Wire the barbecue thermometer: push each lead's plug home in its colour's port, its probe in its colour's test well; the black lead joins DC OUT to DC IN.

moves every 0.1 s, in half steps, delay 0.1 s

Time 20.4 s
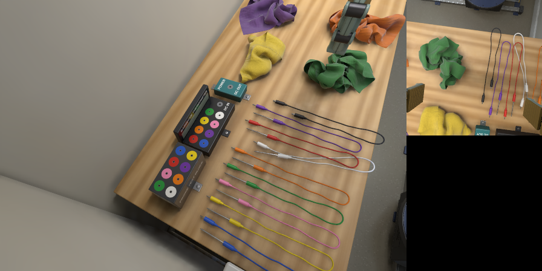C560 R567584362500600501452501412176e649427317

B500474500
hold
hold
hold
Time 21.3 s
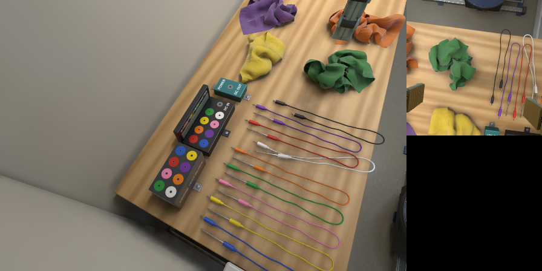C560 R572584370500600500452500412176e654427326

R489500485518470492460
R479500473529452487460
R464500451536440482460
R448500435540438481460
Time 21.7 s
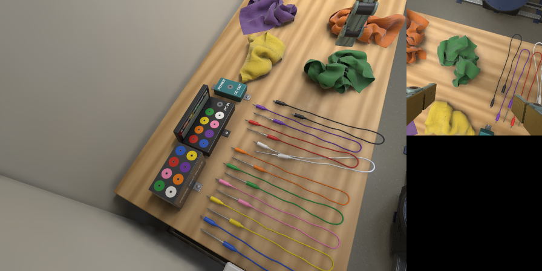C560 R570584367504599511472512405136e651427319

R436500422539440484460
R431498413537442484460
R427500408535444485460
R423504401535442485460
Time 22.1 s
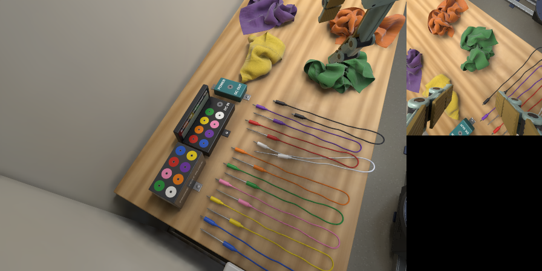C560 R557584352505592539518538409078e641429300

R422508399535440485460
R420514397537440484472
R420520397538438486500
R422526399536438487500
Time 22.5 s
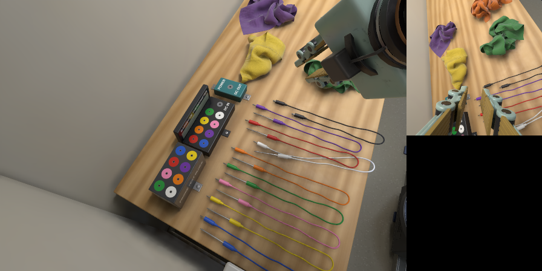C560 R541586330494579561557553438022e631436278

R423530401533440485500
R421534401533440485500
R423538401536440487500
R425540402534440487500
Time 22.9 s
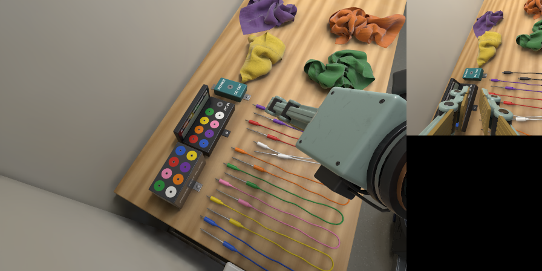C560 R524591309473564572582555483022e622447260

R423544402533438485500
R424546404531438486500
R426550406534438487500
R428554409533436485500
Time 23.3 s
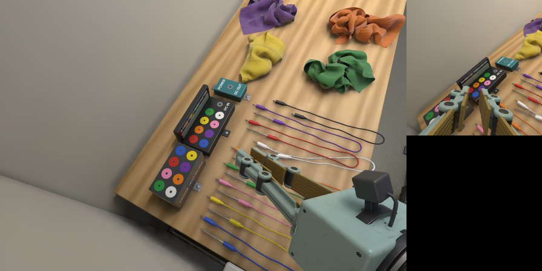C560 R508600288449550570585543531022e615459245

R435560420535434485500
R449564438537430484500
R463574457535432485500
R480584477531438484500
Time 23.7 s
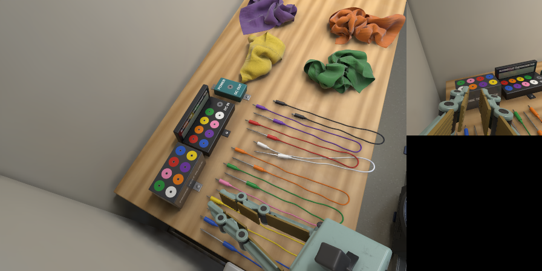C560 R495612270426541554564518574022e608471240

R491598490520454490500
R497610499509474495500
R501596504
R502562506
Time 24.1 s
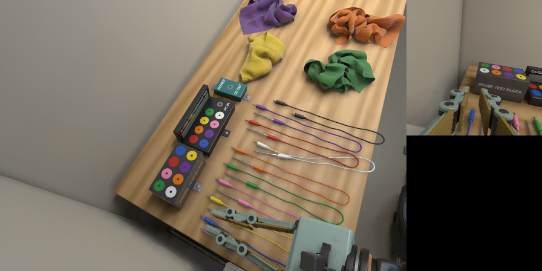C560 R492632266416540535539499592022e599485245

R502528506
hold
hold
hold
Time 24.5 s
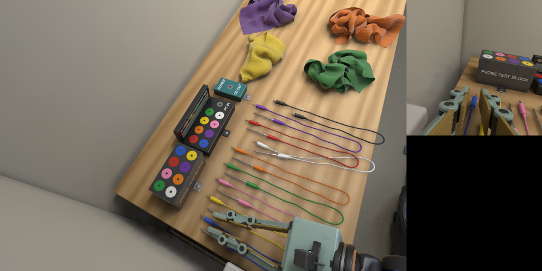C560 R492640267415540534537500593022e595493245

hold
R499502503496504495500
R495504504495508489500
R490504503493510485500
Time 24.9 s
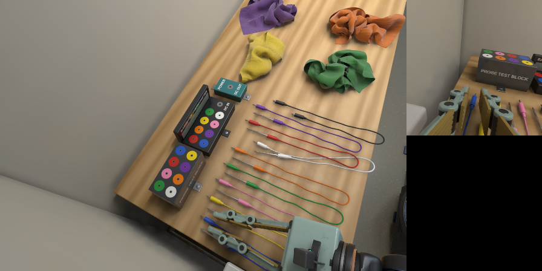C560 R492641267416542535538500592022e596492245

R490506501493512483500
R490504503491512484500
R492506502493510483500
R493506504494506487500
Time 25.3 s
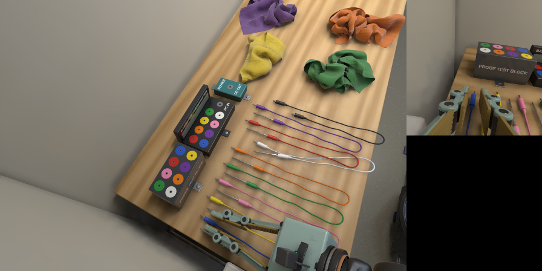C560 R490642268424552539546501589022e597489245

R492508502496504493500
R493508504496504495500
R492508502498504494500
R494506502499502496500
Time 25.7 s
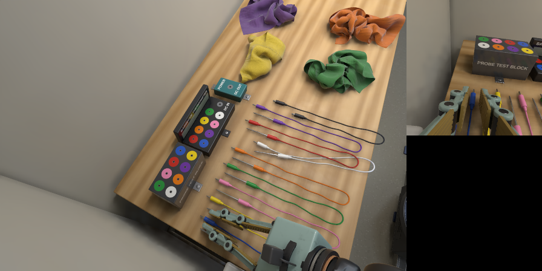C560 R488643268429558540549500587022e598488246

R498508501
R500510500
R500508500
R500506500
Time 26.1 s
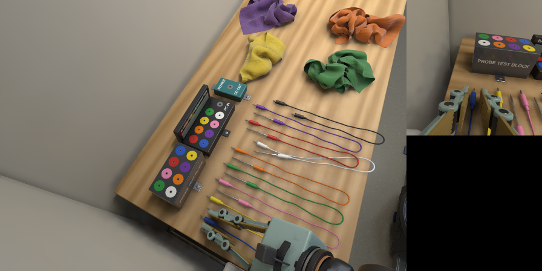C560 R487645269430559541550500586022e597489246

R500506500
R500508500
R500500500
hold
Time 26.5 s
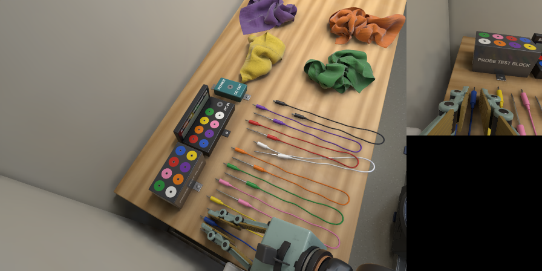C560 R487646269430559541550500586022e597490246

hold
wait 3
R500500500500500500479
hold
hold
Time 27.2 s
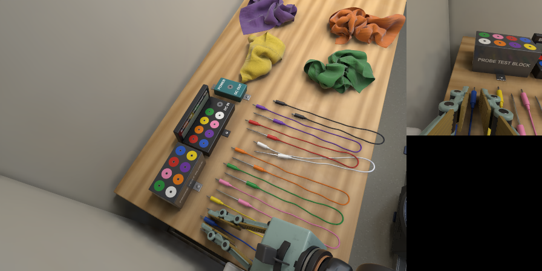C560 R487646269430559540550500587021e597489246

hold
hold
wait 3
R500488500
R500472500497502499500
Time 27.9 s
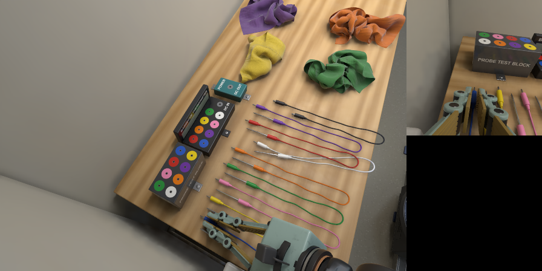C560 R487646269430559540550500587010e597489246

R498444501492506496500
R498426501486510494500
R497430505474518491500
R496448508467524489500
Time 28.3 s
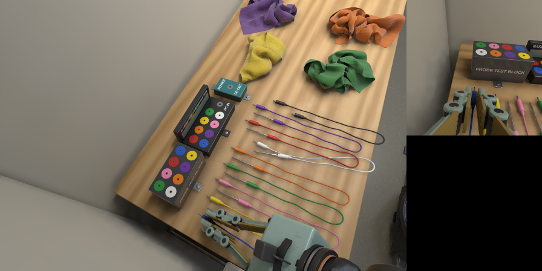C560 R487635269433562540553504584010e601480247

R492464513465524490500
R495468516468522491500
R495472523470520491500
R494478529472518492500
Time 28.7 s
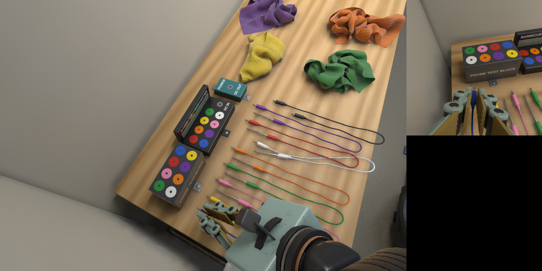C560 R486626271444575535568518571010e605470254

R496480533475516493500
R496482535475516493500
R497484537477516493500
R497488539477516493500
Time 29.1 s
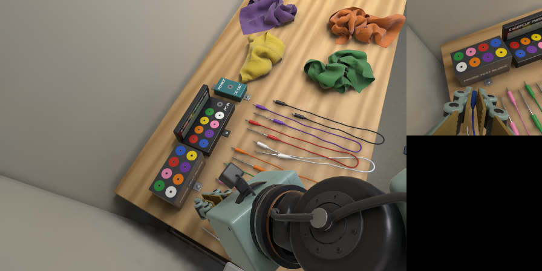C560 R485622277452584527577526558010e607466264

R499488538477516493500
R498490540475516493500
R497492543475516493500
R498492547472518492500
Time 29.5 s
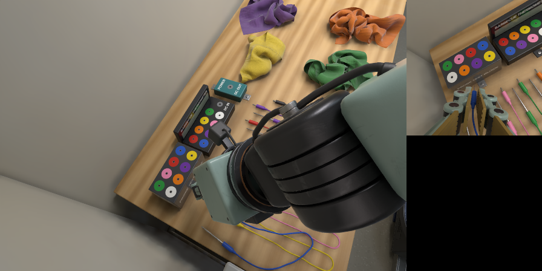C560 R484619286459590518585530543010e607465274

R497492551470520492500
R498496555466522492500
R499498563462526491500
R497500576454530487500
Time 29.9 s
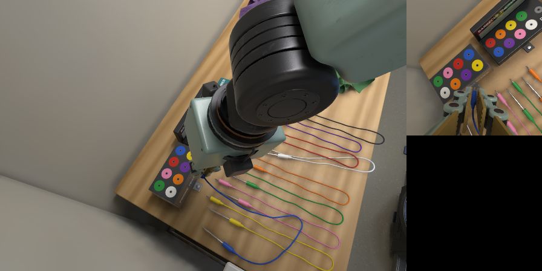C560 R484617296466594505592532523010e606466287

R496500589448534487500
R495502598441538485500
R498504599437542486500
R498510589434544485500
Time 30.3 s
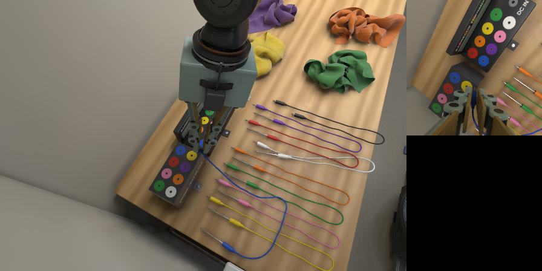C560 R483617314474594480596524489010e603476309

R502520566437542486500
R502546541453532490500
R503572518471520494500
R503568503
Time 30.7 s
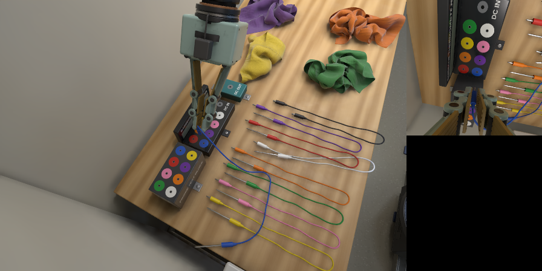C560 R483621329474583450590502457010e601495333

R502544499
R503516501502502499500
R502508499
hold
